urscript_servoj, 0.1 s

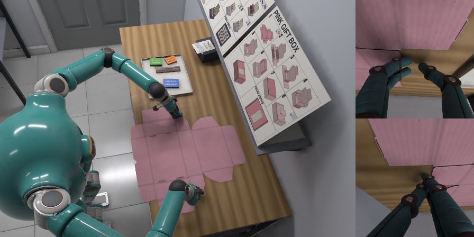R joints 92 67 -87 104 60 -57 -20, 585 -223 850, 47 2 -88, 0 100 1, 0, tips 0 22 143, 12 22 157, -12 22 157. L joints 67 60 -52 102 51 -74 -33, 586 231 841, 46 0 -89, -1 100 -1, 12, tips 0 15 145, 12 -13 145, -12 -15 146. Torso joints 446. Base. Camera 335 -531 2120, 16 49 -86, 98 -21 7
servoj([1.6074, 1.1615, -1.5175, 1.8179, 1.0484, -1.0016, -0.3404]) # right
rq_move(255) # right
set_thumb([0.000, 0.022, 0.143]) # right
set_index([0.012, 0.022, 0.157]) # right
set_middle([-0.012, 0.022, 0.157]) # right
servoj([1.1700, 1.0401, -0.9132, 1.7882, 0.8950, -1.2944, -0.5688]) # left
rq_move(230) # left
set_thumb([0.000, 0.015, 0.145]) # left
set_index([0.012, -0.013, 0.145]) # left
set_middle([-0.012, -0.015, 0.146]) # left
set_torso([0.446])
set_base([0.000, 0.000, 0.0000])

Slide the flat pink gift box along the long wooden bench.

servoj([1.6041, 1.1676, -1.5188, 1.8601, 1.0238, -1.0249, -0.3050]) # right
set_thumb([0.000, 0.038, 0.131]) # right
set_index([0.012, 0.006, 0.155]) # right
set_middle([-0.012, 0.009, 0.155]) # right
servoj([1.1607, 1.0458, -0.9166, 1.8323, 0.8817, -1.3170, -0.5366]) # left
rq_move(227) # left
set_thumb([0.000, 0.016, 0.146]) # left
set_index([0.012, -0.016, 0.147]) # left
set_middle([-0.012, -0.014, 0.147]) # left
